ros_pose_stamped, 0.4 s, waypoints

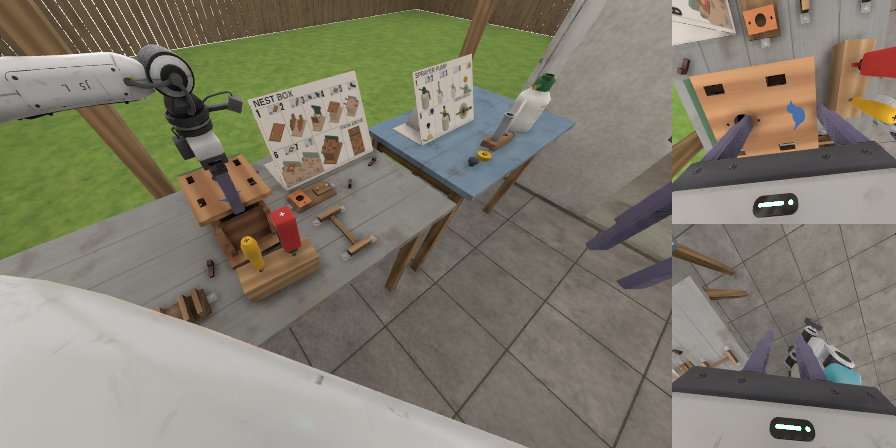R 369 -264 327, 0 0 -100, -95 -32 0, 40. L 449 394 178, 0 0 -100, -59 -80 0, 113. Base. Head 17 52. Camera 142 22 564, 59 18 -78, 29 -96 0
right_pose: {position: {x: 0.3688, y: -0.2642, z: 0.3274}, orientation: {x: -0.811, y: 0.585, z: 0.003, w: 0.001}}
right_gripper: {position: 0.0404}
left_pose: {position: {x: 0.4494, y: 0.3943, z: 0.1778}, orientation: {x: 0.950, y: -0.312, z: -0.001, w: 0.001}}
left_gripper: {position: 0.1134}
base: {forward: 0.0000, left: 0.0000, turn_left: 0.000}
head: {pan: 0.299, tilt: 0.902}

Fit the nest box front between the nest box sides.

right_pose: {position: {x: 0.3686, y: -0.2643, z: 0.3274}, orientation: {x: -0.811, y: 0.585, z: 0.002, w: 0.001}}
left_pose: {position: {x: 0.4493, y: 0.3944, z: 0.1676}, orientation: {x: 0.950, y: -0.312, z: 0.000, w: -0.001}}
left_gripper: {position: 0.1034}
head: {pan: 0.298, tilt: 0.902}
